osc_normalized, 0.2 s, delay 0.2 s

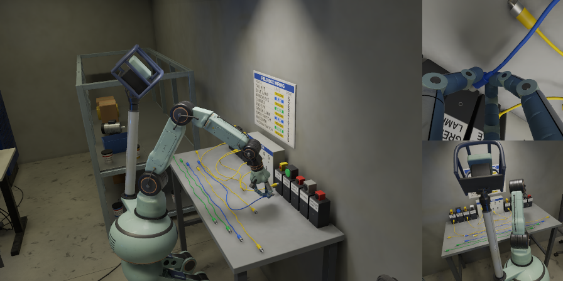R 409 -300 68, 25 -5 -97, -4 100 -6, 5, tips 0 -22 145, 3 0 145, -6 2 147. Base. Camera -449 -1506 937, 41 84 -37, 88 -46 -7

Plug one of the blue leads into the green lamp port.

[0.094, -0.007, -0.037, 0.001, -0.003, 0.005, 0.70, 0.000, 0.000, 0.000, 0.000, 0.000, 0.000, 0.000, 0.000, 0.000, 0.000, 0.000, 0.000]
